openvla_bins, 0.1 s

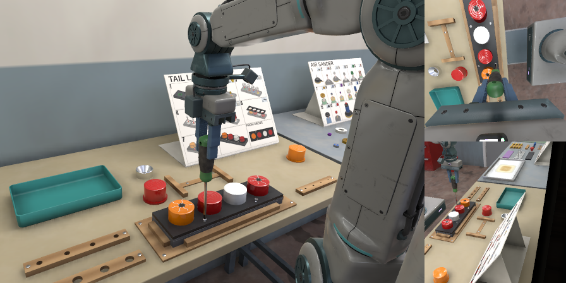R -11 15 662, -5 91 41, 54 37 -75, 31. Base. Camera 1351, 6 -92 -40

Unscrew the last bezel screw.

129 128 128 130 87 110 1 128 128 128
